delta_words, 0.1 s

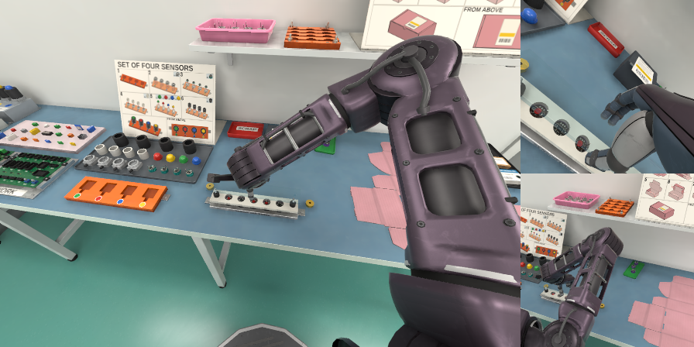R -20 432 356, 0 100 0, 15 0 99, 42, tips 13 11 105, 19 66 105, 5 66 105, -9 35 48, -18 35 43. Base. Head -12 46. Camera 520, 0 72 69, 100 0 0

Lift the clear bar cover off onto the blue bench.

R right 1 up 4 away 7 close 15t503537488i499480495m500481494r500501499l501499500 B500500500
